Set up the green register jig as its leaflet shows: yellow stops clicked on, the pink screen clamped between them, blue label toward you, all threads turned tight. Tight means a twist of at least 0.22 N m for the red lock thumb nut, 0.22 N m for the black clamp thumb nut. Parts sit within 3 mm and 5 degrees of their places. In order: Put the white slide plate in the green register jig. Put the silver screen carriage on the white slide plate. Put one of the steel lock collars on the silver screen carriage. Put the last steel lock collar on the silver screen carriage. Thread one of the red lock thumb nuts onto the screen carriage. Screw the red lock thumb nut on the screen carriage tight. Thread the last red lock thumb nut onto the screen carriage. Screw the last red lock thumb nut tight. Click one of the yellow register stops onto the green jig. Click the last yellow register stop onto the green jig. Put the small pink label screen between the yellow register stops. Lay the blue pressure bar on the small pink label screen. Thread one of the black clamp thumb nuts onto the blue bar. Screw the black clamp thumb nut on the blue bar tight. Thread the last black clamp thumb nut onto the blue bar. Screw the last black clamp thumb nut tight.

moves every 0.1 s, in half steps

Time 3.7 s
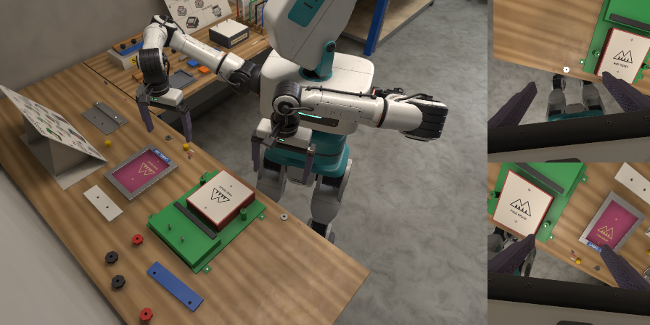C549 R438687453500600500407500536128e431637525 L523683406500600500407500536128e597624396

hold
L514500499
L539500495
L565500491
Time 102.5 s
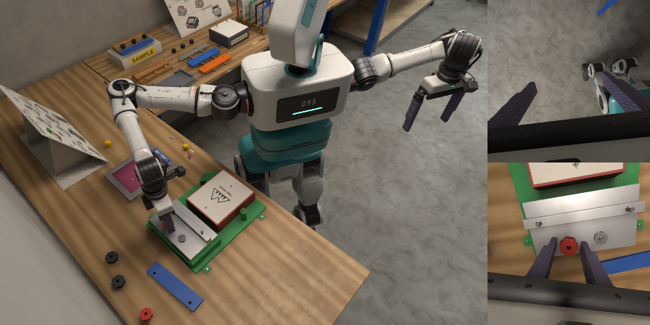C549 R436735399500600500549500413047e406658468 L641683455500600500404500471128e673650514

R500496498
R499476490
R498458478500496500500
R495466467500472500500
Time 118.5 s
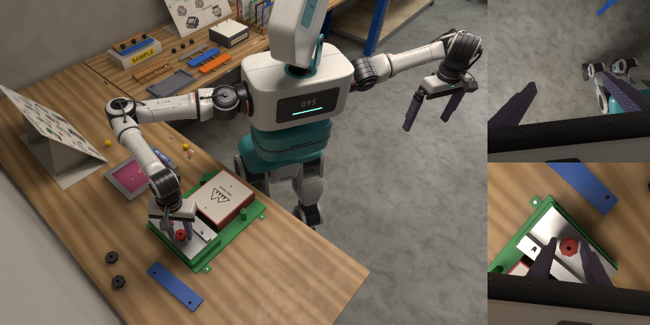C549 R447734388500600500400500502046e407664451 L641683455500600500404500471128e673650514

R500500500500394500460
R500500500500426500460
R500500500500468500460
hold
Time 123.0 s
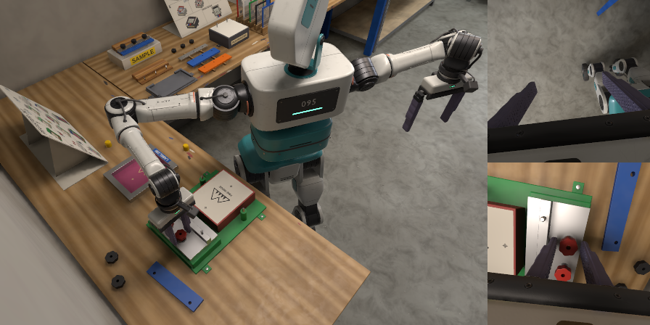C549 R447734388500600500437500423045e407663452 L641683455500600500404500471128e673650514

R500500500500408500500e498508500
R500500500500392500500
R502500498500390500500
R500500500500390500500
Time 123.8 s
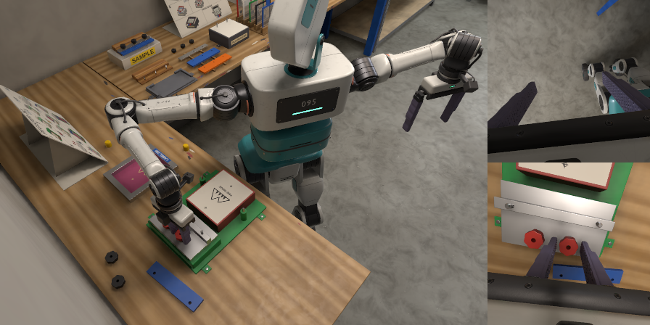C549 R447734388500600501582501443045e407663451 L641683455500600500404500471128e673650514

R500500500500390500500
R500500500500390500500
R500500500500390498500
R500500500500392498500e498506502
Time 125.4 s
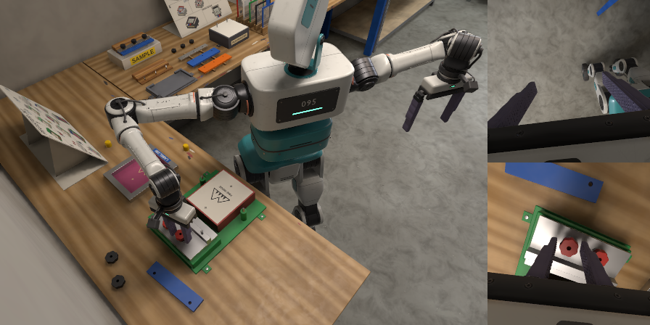C549 R447734388500600500408500539045e407663451 L641683455500600500404500471128e673650514

R500500500500392500500
R500500500500392500500
R500500500500398500460e498508500
R500500500500434500460
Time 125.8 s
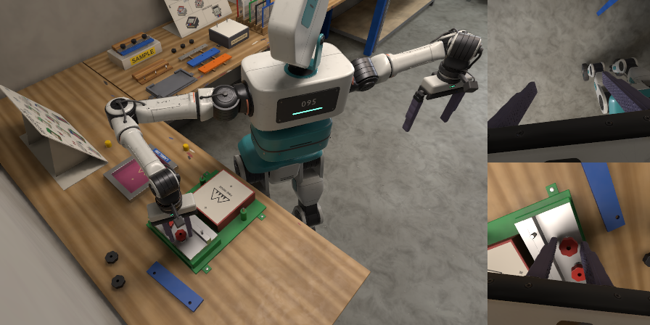C549 R447734388500600500407500464045e407664451 L641683455500600500404500471128e673650514

R500500500500474500460
hold
hold
R500500500500500500466
hold
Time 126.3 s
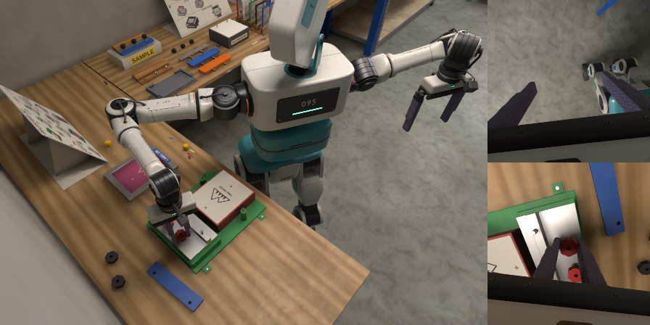C549 R447734388500600500409500459033e407664451 L641683455500600500404500471128e673650514

hold
hold
R500500500500546500500
R500500500500594500500
R500500500500608500500
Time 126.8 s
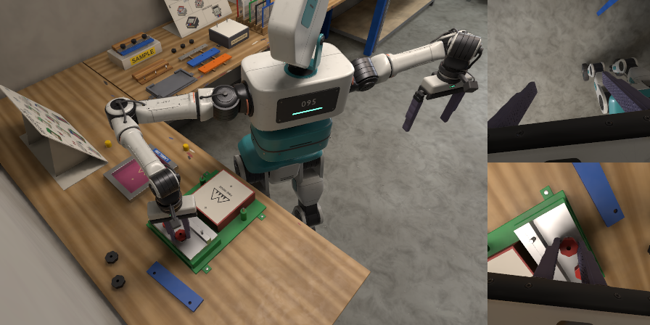C549 R447734388500600500400500492033e407664451 L641683455500600500404500471128e673650514

R500500500500608500500
R500500500500610500500
R500500500500610500500
R500500500500610500500
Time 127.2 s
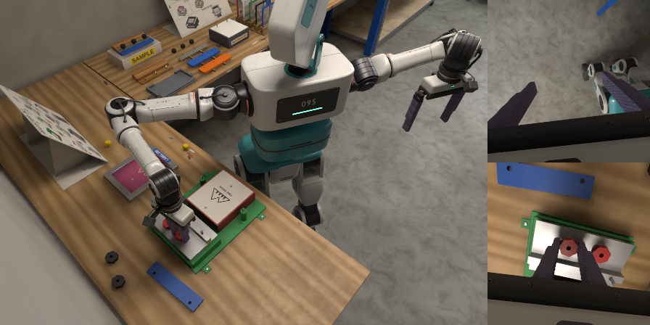C549 R447734388500600500427500569033e407663452 L641683455500600500404500471128e673650514

R502500500500610500500
R502500500500608500500
R502500498500608500500
R502500498500610500500e498508498
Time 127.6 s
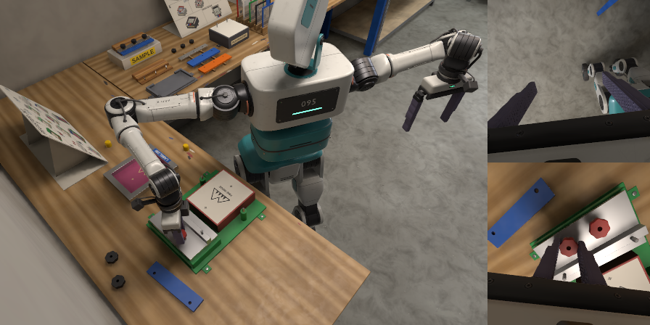C549 R447734388500600500502500600033e407663452 L640683455500600500404500471128e673650514

R502500498500610500500
R502500498500610500500
R502500498500610500500
R502500498500608500500
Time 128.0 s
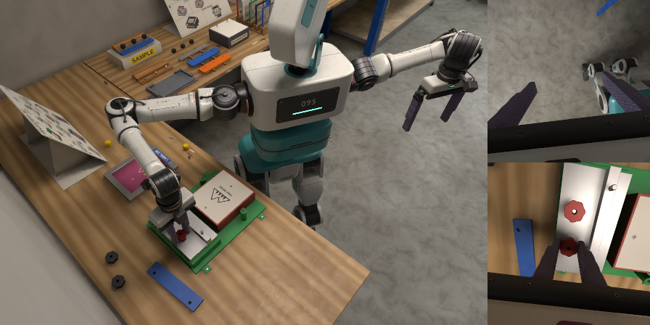C549 R447734388500600500576500565033e407664452 L640683455500600500404500471128e673650514

R500500498500608500500
R500500496500610500500
R500500496500610500500
R500500496500610500500
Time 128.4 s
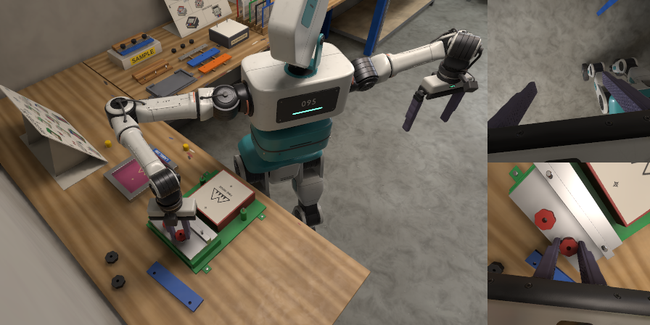C549 R447735388500600500599500488033e407663451 L641683455500600500404500471128e673650514

R500500496500610500500
R500500496500610500500e498506500
R500500496500610500500
R498500498500610500500
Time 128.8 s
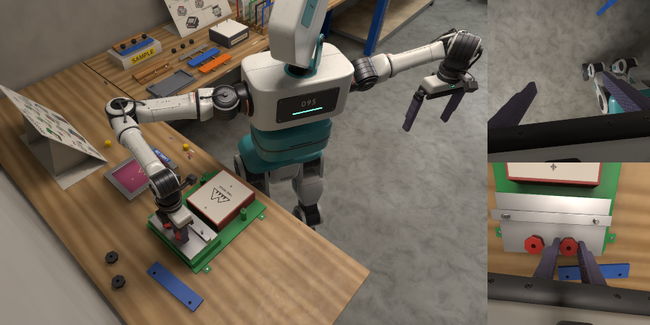C549 R447735388500600501558500418033e407664451 L641683455500600500404500471128e673650514

R498500498500610500500
R498500498500610502500
R498500498500610502500
R498500498500608500500
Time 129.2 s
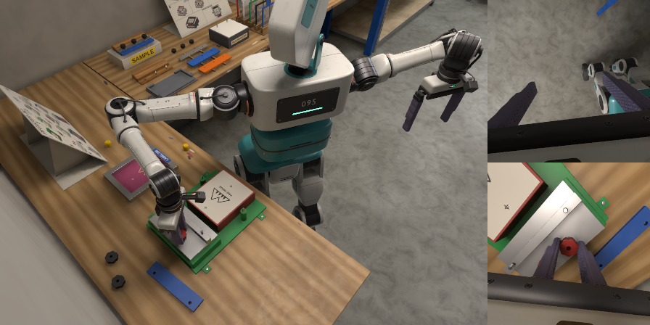C549 R447735388500600500478500402033e407663451 L641683455500600500404500471128e673650514

R498500498500602500512
R498500498500566502500
R498500500500526500500
hold
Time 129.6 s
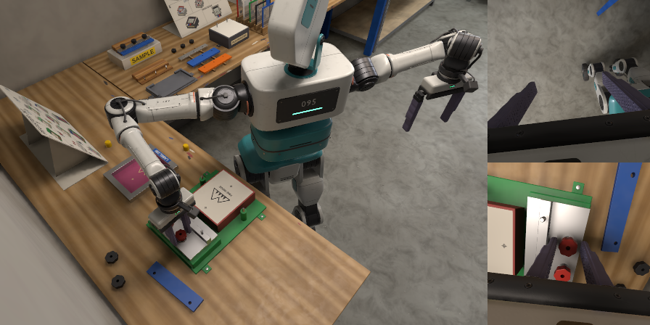C549 R447735388500600500433500426045e407663451 L641683455500600500404500471128e673650514

hold
R500500500
hold
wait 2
R500500500500454500500e500508496
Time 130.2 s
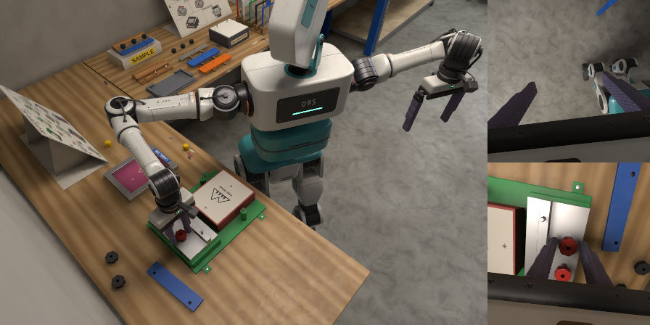C549 R447735388500600500437500423045e407663452 L641683455500600500404500471128e673650514

R500500500500408500500
R500500500500392500500
R500500500500390500500
R502500500500390500500
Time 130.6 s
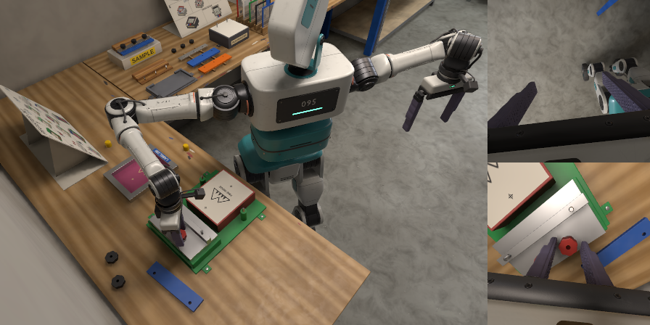C549 R447735388500600501514501401045e407663451 L641683455500600500404500471128e673650514

R502500500500390500500
R500500500500390500500
R500500500500392500500
R500500500500392500500
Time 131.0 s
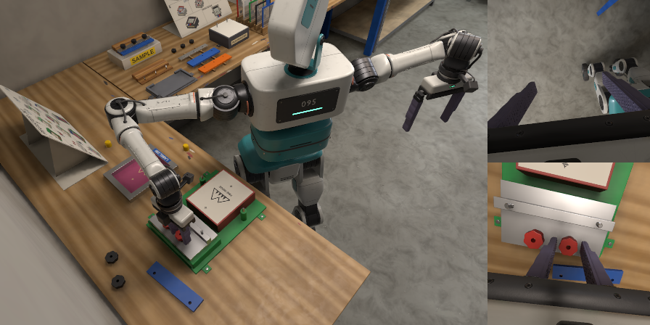C549 R447735388500600501582501443045e407663451 L641683455500600500404500471128e673650514

R500500500500390500500e498504502
R500500500500390498500
R500500500500392498500
R498500500500392500500
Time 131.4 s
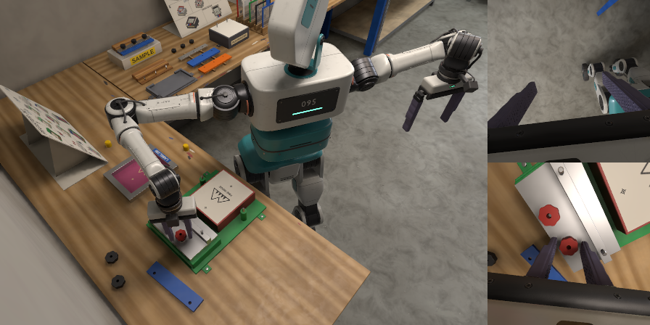C549 R447735388500600501597500523045e407663451 L641683455500600500404500471128e673650514

R500500500500390500500
R500500500500390500500
R500500500500390500500
R500500500500392500500e498504502
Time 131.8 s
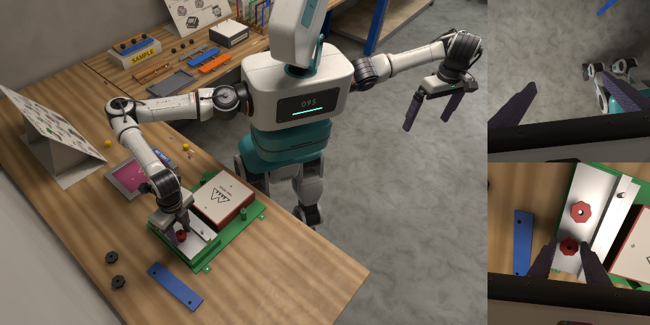C549 R447735388499600500548500588045e407663451 L641683455500600500404500471128e673650514

R500500500500392498500
R500500498500390498500
R500500500500390500500
R500500500500392500500
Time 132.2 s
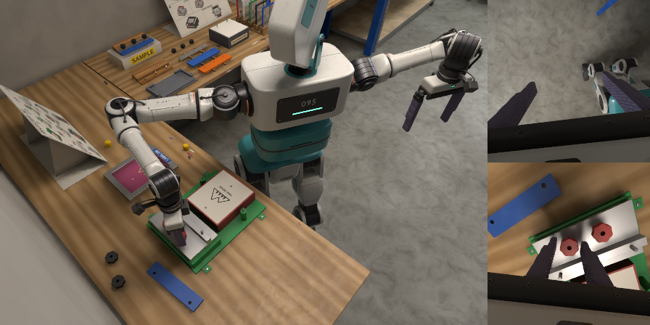C549 R447735388500600500467500594045e407663451 L641683455500600500404500471128e673650514

R500500500500392500500
R500500500500390500500
R500500500500390500500
R500500500500390500500e498508500
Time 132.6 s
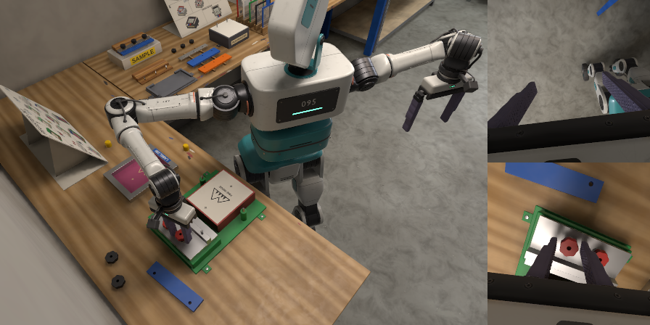C549 R447735388500600500408500539045e407663451 L641683455500600500404500471128e673650514

R500500500500392500500
R500500500500392500500
R500500500500398502460
R500500500500434500460
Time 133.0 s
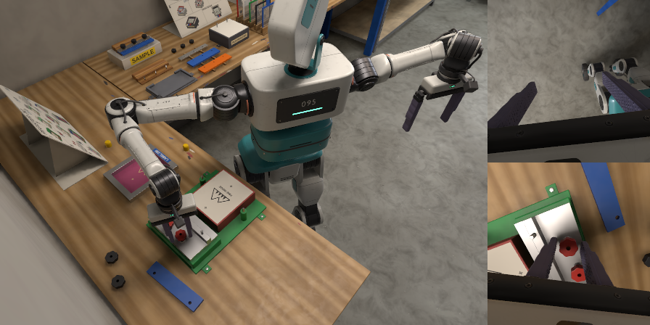C549 R447735388500600500407500464045e407664451 L641683455500600500404500471128e673650514

R500500500500474500460
hold
R500500500500500500465
hold
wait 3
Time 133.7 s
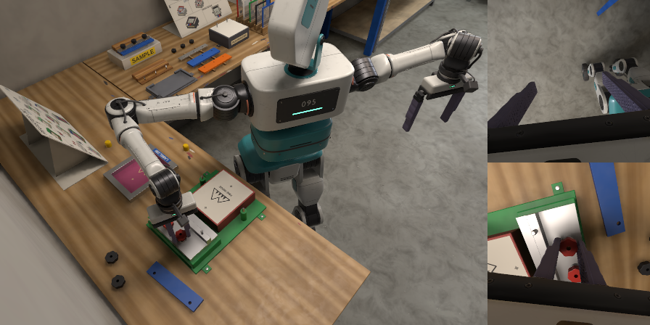C549 R447735388500600500409500459032e407664451 L641683455500600500404500471128e673650514

R500500500500546500500
R500500500500592500500
R500500500500608500500
R500500500500610500500
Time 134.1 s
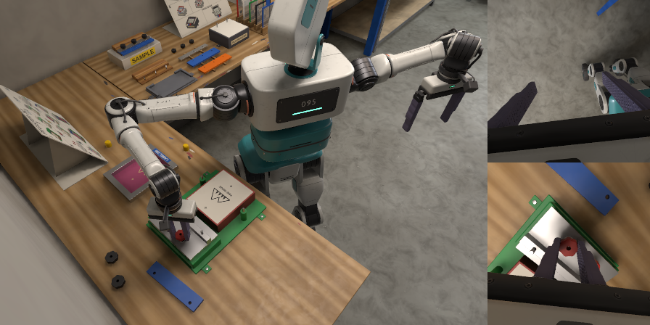C549 R447735388500600500403500523032e407663451 L640683455500600500404500471128e673650514

R500500500500610500500
R500500500500610500500
R502500500500608500500e498506500
R502500500500608500500
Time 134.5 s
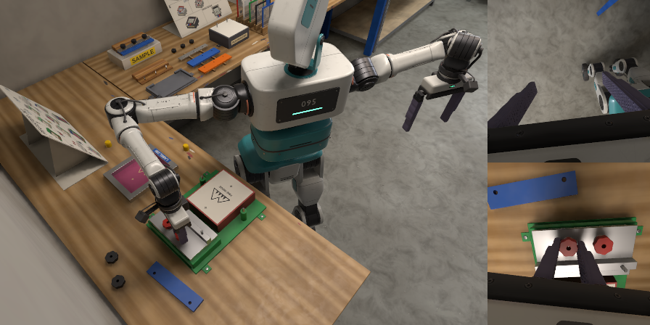C549 R447735388500600500452500588032e407663452 L640683455500600500404500471128e673650514

R502500500500610500500
R502500500500610500500
R502500498500610500500
R502500498500610500500
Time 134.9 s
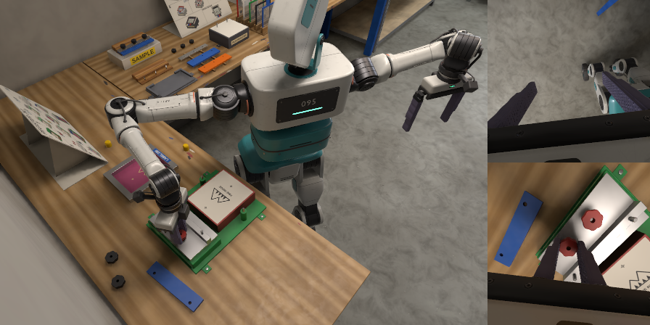C549 R447735388500600500533500594032e407663452 L640683455500600500404500471128e673650514

R502500498500608500500
R502500498500608500500
R502500496500610500500
R502500496500610500500e498508498
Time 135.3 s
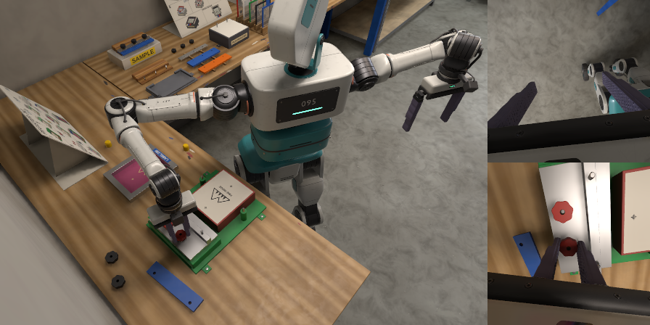C549 R447735389500600501592500539032e407663451 L641683455500600500404500471128e673650514

R500500496498610500500
R500500496498610500500
R500500496498610500500
R500500496498610502500
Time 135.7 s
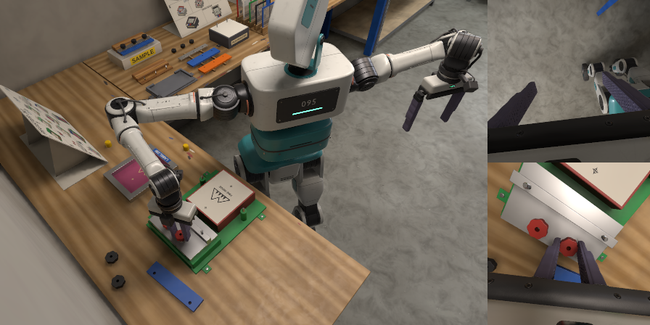C549 R447735389500600501591500458032e407664451 L641683455500600500404500471128e673650514

R500500496500610502500
R498500496500608500500
R498500496500608500500
R498500498500610502500
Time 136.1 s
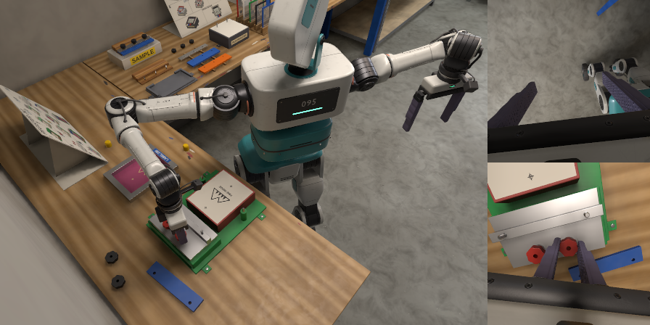C549 R448735388500600500530500405032e407663451 L641683455500600500404500471128e673650514

R498500498500610502500
R498500498500610502500e498508498
R498500498500610500500
R498500498500602500513
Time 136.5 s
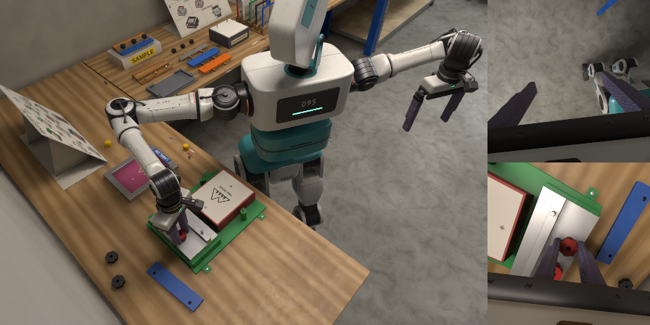C549 R447735388500600500450500413032e407664451 L641683455500600500404500471128e673650514

R498500500500566500500
R498500500500526500500
hold
hold
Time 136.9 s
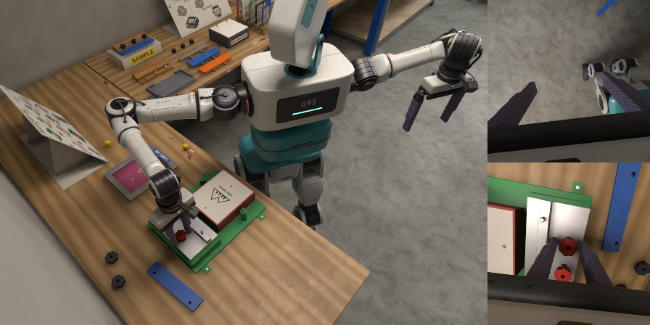C549 R447735388500600500433500426045e407664451 L641683455500600500404500471128e673650514

R500500500500500500500
hold
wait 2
R500500500500454500500
R500500500500408500500
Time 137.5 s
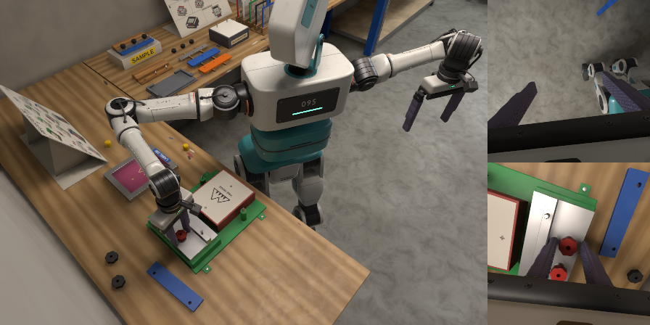C549 R447735388500600500453500412045e407663451 L641683455500600500404500471128e673650514

R500500500500392500500
R500500500500390500500
R500500500500390500500
R500500500500390500500
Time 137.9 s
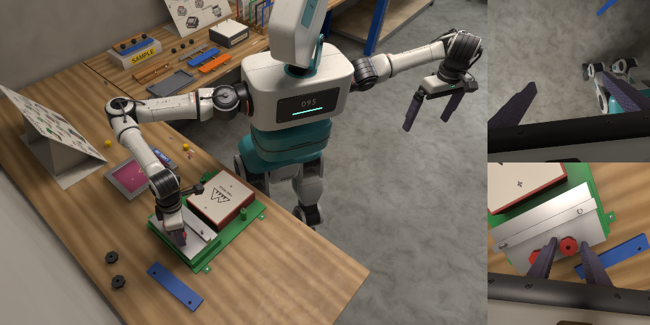C549 R447735388500600500534500406045e407663451 L641683455500600500404500471128e673650514

R500500500500390500500
R500500500500392500500
R500500500500392500500e498506500
R500500500500390500500
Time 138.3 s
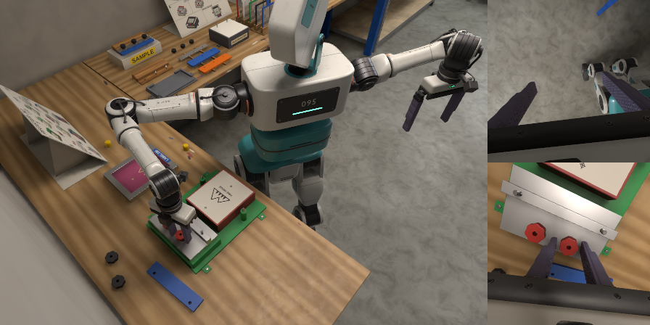C549 R447735388500600500592500462045e407663451 L641683455500600500404500471128e673650514

R500500500500390500500
R500500502500390500500
R500500500500390500500
R500500500500392500500
